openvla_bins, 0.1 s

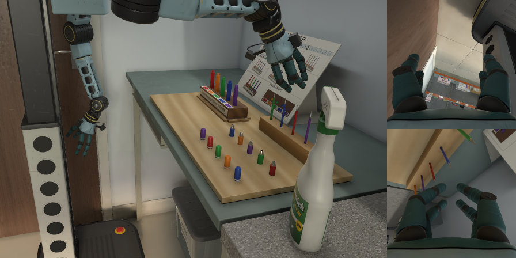R 267 -123 860, 52 76 39, 39 -62 68, 17, tips 19 -17 131, 19 17 131, -19 17 131, -19 -17 131. L -530 67 1493, -54 80 25, 54 57 -62, 112, tips 19 66 131, 19 -66 131, -19 -66 131, -19 66 131. Base. Camera 1323, 5 -92 -40

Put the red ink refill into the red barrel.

132 134 124 116 113 131 40 128 128 128 128 128 128 128 128 128 128 128 128 128 128 128 128 128 128 255 128 128 128 128 128 128 128 128 128 128 128 128 128 128 128
